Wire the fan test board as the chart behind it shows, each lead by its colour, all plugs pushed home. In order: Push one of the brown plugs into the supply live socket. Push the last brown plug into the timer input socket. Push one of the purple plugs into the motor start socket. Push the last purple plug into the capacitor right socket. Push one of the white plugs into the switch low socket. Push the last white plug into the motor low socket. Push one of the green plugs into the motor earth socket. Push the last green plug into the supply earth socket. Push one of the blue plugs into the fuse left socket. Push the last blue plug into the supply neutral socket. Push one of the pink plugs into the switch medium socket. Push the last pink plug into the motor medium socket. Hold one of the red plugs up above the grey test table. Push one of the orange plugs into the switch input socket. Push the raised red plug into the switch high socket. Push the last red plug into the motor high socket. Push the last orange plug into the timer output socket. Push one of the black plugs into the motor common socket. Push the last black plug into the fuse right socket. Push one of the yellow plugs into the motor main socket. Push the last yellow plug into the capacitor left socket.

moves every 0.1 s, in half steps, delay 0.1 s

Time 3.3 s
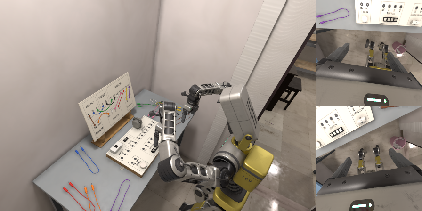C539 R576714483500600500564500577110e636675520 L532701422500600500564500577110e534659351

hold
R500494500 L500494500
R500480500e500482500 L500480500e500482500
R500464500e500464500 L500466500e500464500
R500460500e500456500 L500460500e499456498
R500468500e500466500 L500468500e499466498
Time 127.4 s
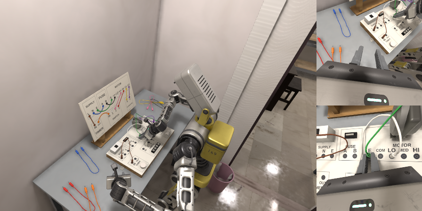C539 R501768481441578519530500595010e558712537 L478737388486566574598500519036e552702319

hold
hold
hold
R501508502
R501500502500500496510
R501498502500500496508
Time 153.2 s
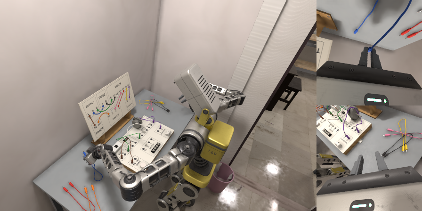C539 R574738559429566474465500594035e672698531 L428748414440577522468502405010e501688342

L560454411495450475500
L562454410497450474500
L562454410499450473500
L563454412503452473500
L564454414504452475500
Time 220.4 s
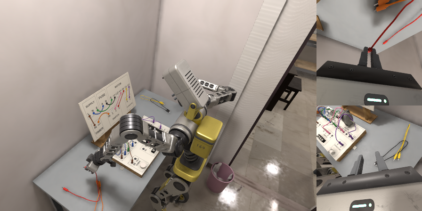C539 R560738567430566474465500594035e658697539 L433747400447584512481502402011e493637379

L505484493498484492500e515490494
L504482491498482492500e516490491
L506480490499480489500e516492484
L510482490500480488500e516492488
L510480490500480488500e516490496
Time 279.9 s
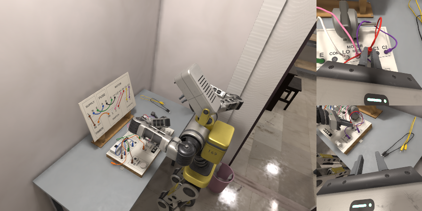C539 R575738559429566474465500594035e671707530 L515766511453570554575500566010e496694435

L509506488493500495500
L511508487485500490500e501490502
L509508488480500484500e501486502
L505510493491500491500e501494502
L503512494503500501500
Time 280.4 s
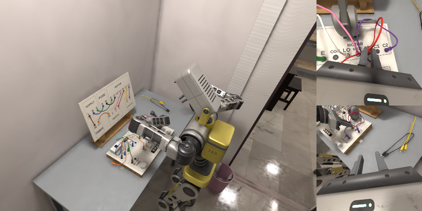C539 R575738559429566474465500594035e671707529 L516766510457577548575500566010e496692435

L505516493505500504500
L503518494
L503520494
L503522494
L502522495
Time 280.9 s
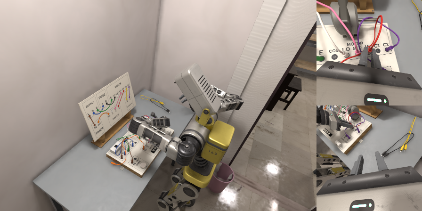C539 R575738559429566474465500594035e671707530 L516768510455572552575500566010e496694436

L501520497
L499516498
hold
hold
L501518497
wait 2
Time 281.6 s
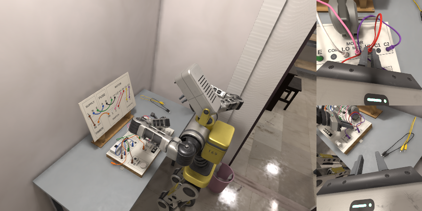C539 R575738559429566474465500594035e671707530 L516769510455573552575500566010e497695436

L499508498
L500498500495500496510
L500498500496500497508
hold
L499498498
hold
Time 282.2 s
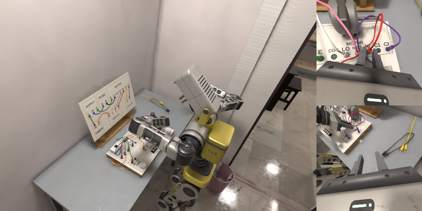C539 R575738559429566474465500594035e671707530 L516768510456574550575500566018e496694436

L501492497
L503482496
L504466495e495474496
Re500500500 L506452494499502498518e494462494
L508436493497510499500e488446482
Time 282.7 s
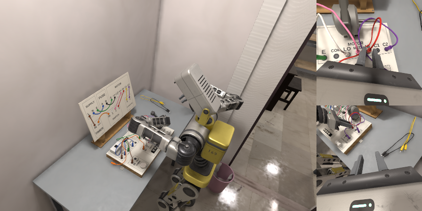C539 R575738559429566474465500594035e671707530 L517763509456574550575500566018e495689435

L508426493494520497500e483442470
L505426493490534494500e478434453
L499434487486548492500e476434438
L492450473483558494500
L483466457481562495500
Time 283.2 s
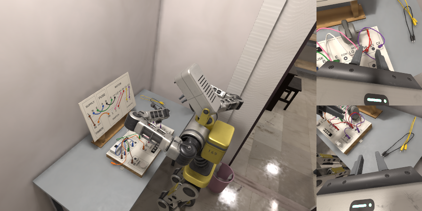C539 R575738559429566474465500594035e671707530 L517744505478582554593501536036e490673421

L475484443479562496500
L468496435480560497500
L464502431481560499500
L462504427480562502500
L460504424480564505500
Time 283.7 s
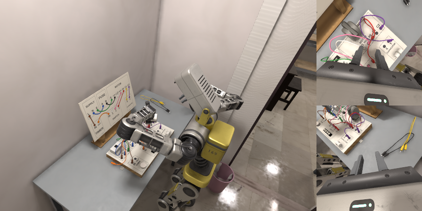C539 R575738559429566474465500594035e671707530 L509742488507590542598501481036e485669399

L459504422479566507500
L456504421480566509500
L455504420481566511500e499508462
L453502421483566514500e502500467
L452502422485566515500e503500464
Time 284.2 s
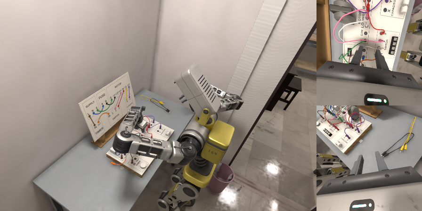C539 R575738559429566474465500594035e671707530 L497743467517597518570501429036e484673387

L449502421487566518500e505498463
L447502422488566520500e506496458
L448500424491566521500e509496454
L447500426494566522500
L447500426496566521500
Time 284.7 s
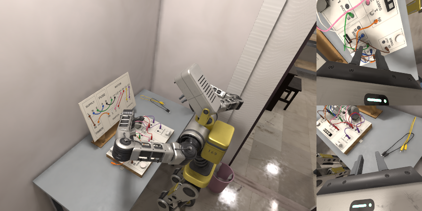C539 R575738559429566474465500594035e671707530 L485743448507600503523502403036e486673375

L448500428498564522500
L450504432500562521500
L453510437504558519500
L460524449503548514500e523518443
L471542461501536511500e516516463
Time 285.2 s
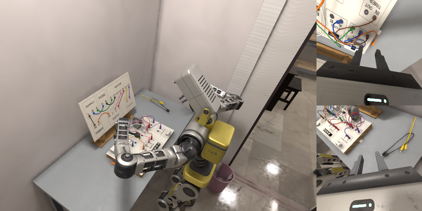C539 R575738559429566474465500594035e671707530 L471745429490599505464501407036e492677357

L484560479500522509500
L492576491500510504500
L498580497
L500572500
L501554502
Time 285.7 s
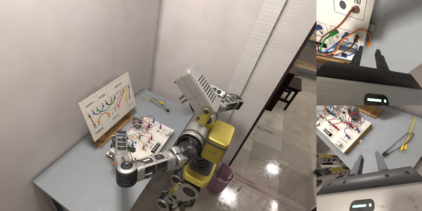C539 R575738559429566474465500594035e671707530 L468762426487599507455500411036e491684357

L500534500
L500518500
hold
hold
L500500500499500498474
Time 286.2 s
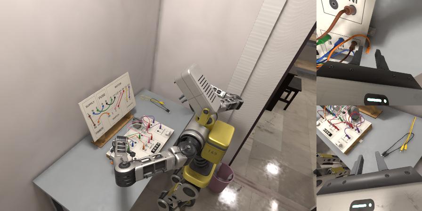C539 R575738559429566474465500594035e671707530 L468769426487599507455500411036e490685358

L502500499498500497500
L503504501498500497500
L503508501499498494500
L503516501
L502524499499500498500
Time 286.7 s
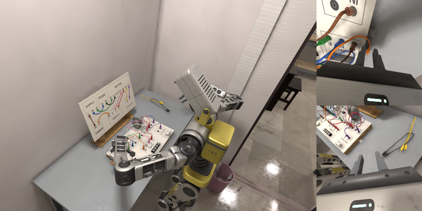C539 R575738559429566474465500594035e671707530 L469770426490599505456501410010e490686359

L502528499e496506509
L499530498e494504510
L499538498
L499542498499500498491
L499544498
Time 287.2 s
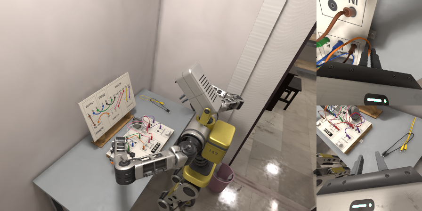C539 R576738558429565474465500594035e671706529 L469772426490599506455501411009e489686360

hold
hold
hold
hold
L496522493495498503521
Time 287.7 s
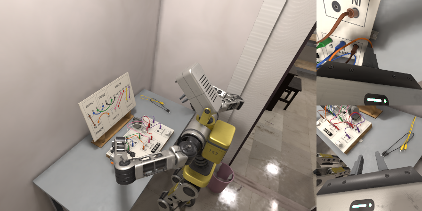C539 R576738559429565474465500594035e671706529 L470772428491599507455503411000e489686361

L498504497
L499494498
L505486509498500501516
L502466508
L500456504
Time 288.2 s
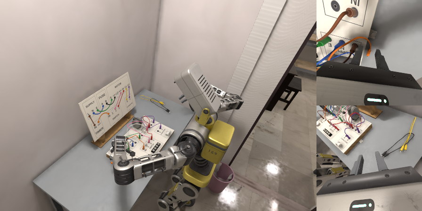C539 R575738559429566474465500594035e671707529 L470767428491599505455500411036e489685360

L500460500
L501470497
L500484500
hold
hold
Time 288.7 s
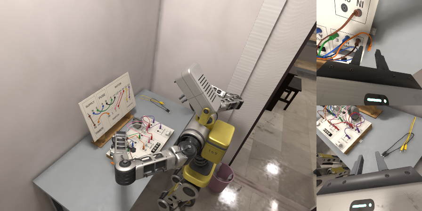C539 R575738559429566474465500594035e671707529 L470762428491599505455500410036e490683359

L500500500
L500500500500500500486
L502500499500492500500
L504500500500482500500
L511500499499466498500
L513500499500452496500e497492511
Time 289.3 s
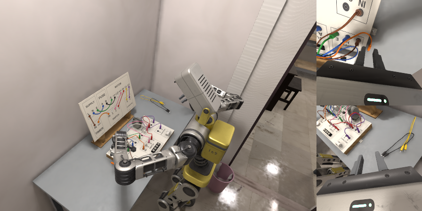C539 R575738559429566474465500594035e671707529 L470762428490599504464500407022e490683359

L515502498499444494500
L515500498499440494500
L518500499500438496500
L518502499500440496500
L519500501502440495500
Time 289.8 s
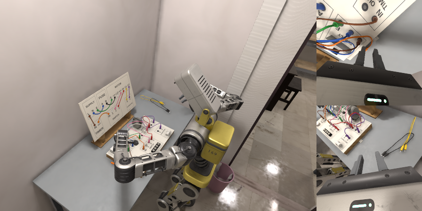C539 R575738559429566474465500594035e671708530 L475762427494600499516500401022e489682361

L518500499502440495500
L516500500502442495500
L514500501503446496500e501496497
L512500500503458496500
L507500501501474497500
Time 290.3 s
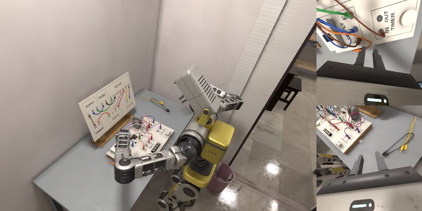C539 R575738559429566474465500594035e671707530 L479761427499600499563500422022e490682360

L504502500502488499500
L502500499500496500500
L500500500
hold
hold
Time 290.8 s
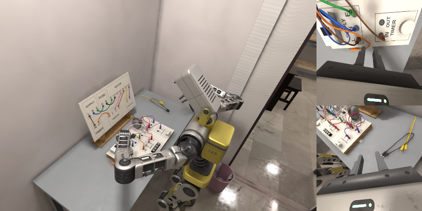C539 R575738559429566474465500594035e671707530 L480762427500600500569500428022e490683360

hold
L502512499
L502522499
L500530500502498499500
L498530501
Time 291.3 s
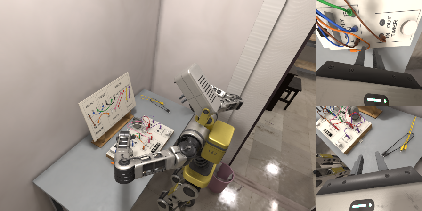C539 R575738559429566474465500594035e671707530 L480765427500600500570500428022e489684361

L499530498500500500500
L500526500
L502522499
L500514500
L500508500
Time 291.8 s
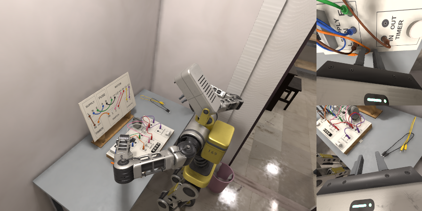C539 R575738559429566474465500594035e671707530 L480772427500600500570500428022e489687362

hold
L500502500500500500478
hold
hold
hold
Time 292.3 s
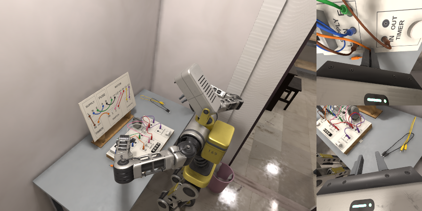C539 R575738559429566474465500594035e671707530 L480772427500600500570500428002e488687362

hold
hold
L499492498
L498480497
L498460492
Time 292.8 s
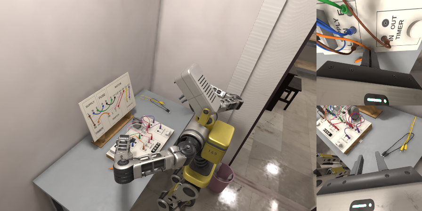C539 R575738559429566474465500594035e671707530 L480770427500600500570500428002e489686361

L496444484e514472476
L490440474e519474469
L484448463
L475474452
L469500441
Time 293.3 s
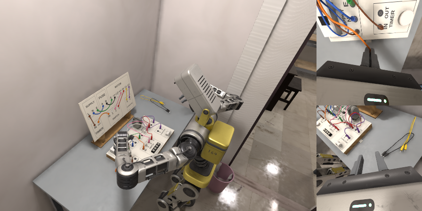C539 R575738559429566474465500594035e671708530 L476757419500600500570500428002e494682352

L466518439
L469530444
L479548463
L490560483
L497562495
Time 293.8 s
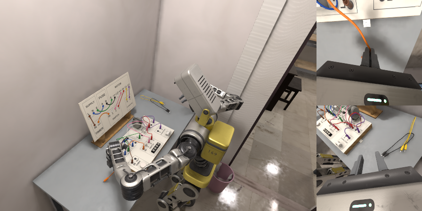C539 R575738559429566474465500594035e671708530 L470767407500600500570500428002e498687346

L500560500e486510517
L501550502e488504516
L498538501
L500524500
L500512500500500500518
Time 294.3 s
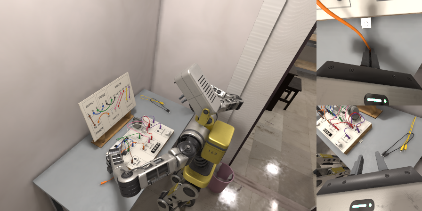C539 R575738559429566474465500594035e671707530 L470779407500600500570500428002e495689350

L500504500
hold
hold
L500498500
L500486500
L500470500500500500515
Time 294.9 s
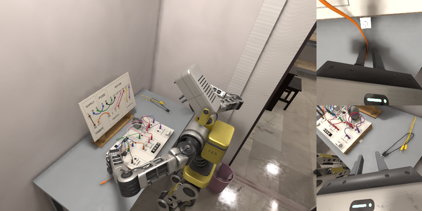C539 R575738559429566474465500594035e671707530 L470779407500600500570500428020e496689350

L500450500
L500440500
L500446500
L500462500
L500480500
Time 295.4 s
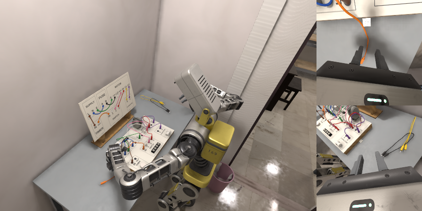C539 R575738559429566474465500594035e671707530 L470767407500600500570500428035e498686346

L500492500
L500498500
hold
hold
L497494499496500505500
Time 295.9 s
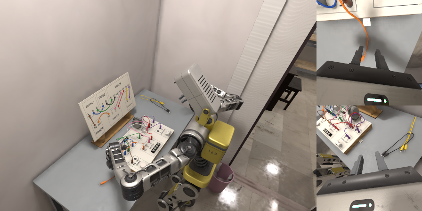C539 R575738559429566474465500594035e671707530 L470765407500600500570500428035e499686346

L496488497490502510500
L495476496481506520500
L491468491474510528500
L482462487469512538500e487478521
L470464480463512544500
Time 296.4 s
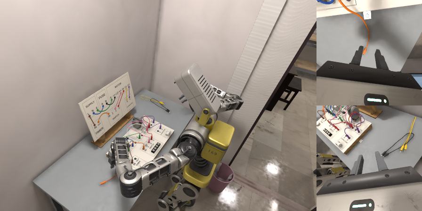C539 R575738559429566474465500594035e671708530 L467758405479596483565501424035e497683349

L460470474460514548500
L455482468463514548500e483510523
L455496468468512545500e486520519
L457510472474510540500e488528516
L468530479480508530500e488536516
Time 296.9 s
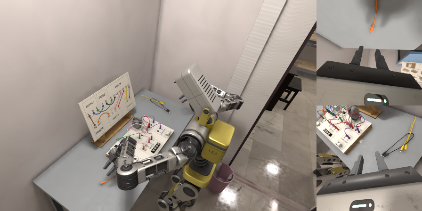C539 R575738559429566474465500594035e671707530 L456755398440570461556501417035e492685355

L479546487486504519500e485534522
L490558494e489536522
L497558499499502503500e495538512
L502544499e499532507
L502528499
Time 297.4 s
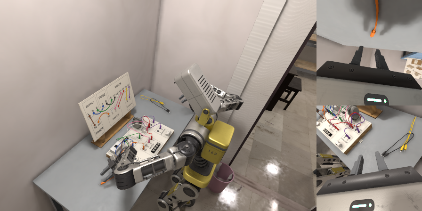C539 R575738559429566474465500594035e671707530 L453768396434562458554500416035e490694359

L499512503500500500500
hold
L500502500
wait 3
L502510499500500500485
L502522499
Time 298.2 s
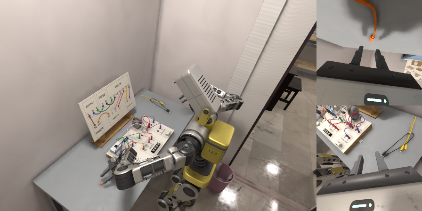C539 R575738559429566474465500594035e671707530 L453770396433562458554500416035e490696360

L502534499
L500534500
L501528497
L500518500
L500510500
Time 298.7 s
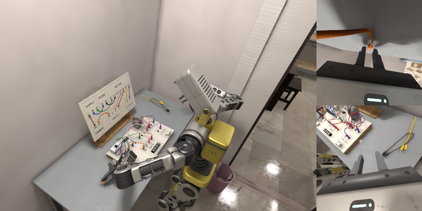C539 R575738559429566474465500594035e671707530 L454778396434561458554500416020e489699362

hold
L500500500
L500500500500502500480
hold
L500500500500500500500
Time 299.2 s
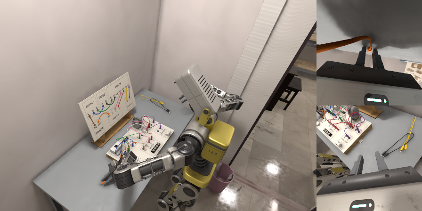C539 R575738559429566474465500594035e671707530 L454778396433562458553500415010e489700362

hold
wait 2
L500490500
L500478500
L498462501
L498448501
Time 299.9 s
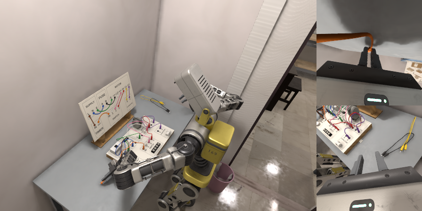C539 R575738559429566474465500594035e671707530 L454772396433562458553500415010e490698361

L500442500
L500444500e506472483
L500456500
L500470500
hold
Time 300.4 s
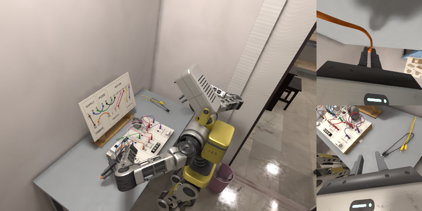C539 R575738559429566474465500594035e671707530 L454761396433562458553500415010e491692356

L499496498
hold
hold
B499500500
B491500500
R500500500 B477500500
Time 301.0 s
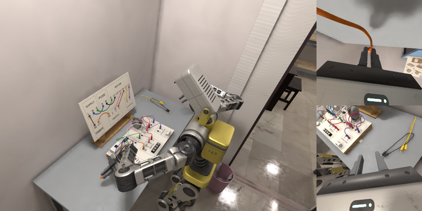C539 R575738559429566474465500594035e672707529 L454761396433562458553500415010e493692355

B466500500
B465500500
B476500500
hold
hold
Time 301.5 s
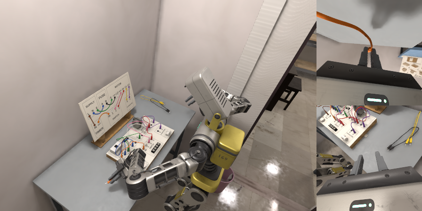C539 R588738551429566474465500594035e684707522 L467761388433561458553500415010e504692349

hold
hold
hold
hold
hold
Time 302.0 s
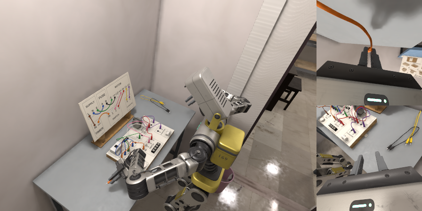C539 R587738552429566474465500594035e683707523 L466761389433562458553500415010e504692349

L504498503503494496500
L509494509507488492500
L516486516515478485500
L523482521521468479500
L530478529527460474500
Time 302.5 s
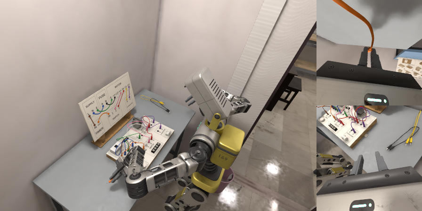C539 R587738552429566474465500594035e683707523 L468759391444570456563502423010e503690350

L536474535532454471500
L536470540536450471500
L538470543538450474500
L536470544540450478500
L535472547542450481500
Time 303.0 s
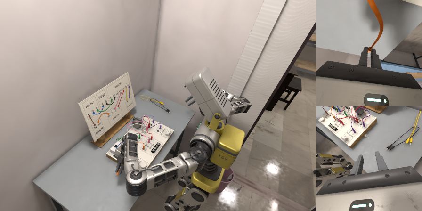C539 R587738552429566474465500594035e683707523 L478752401482592465590502457010e503688350

L535478549545450486500e514492476
L536482551545450491500
L533486555548450496500
L532490558548450500500
L529490560546450504500
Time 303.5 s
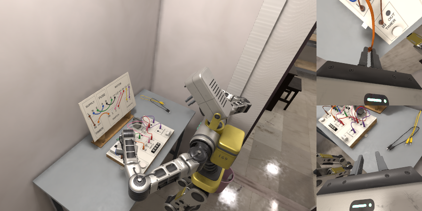C539 R587738552429566474465500594035e683707523 L487746415498600503600502503010e508688343

L524490560545452507500
L522488559545452511500
L520490555544450517500
L522494547539452520500
L525502541536458519500
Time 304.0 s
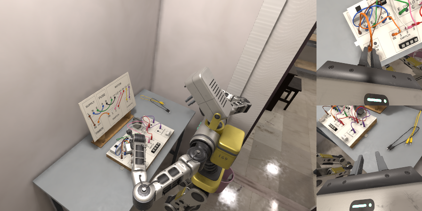C539 R587738552429566474465500594035e683707523 L493744430478590537588502547010e511691338

L522520531527468515500
L514540522519476510500
L505558513510486506500
L500566504e493522508
L499562498501500502500
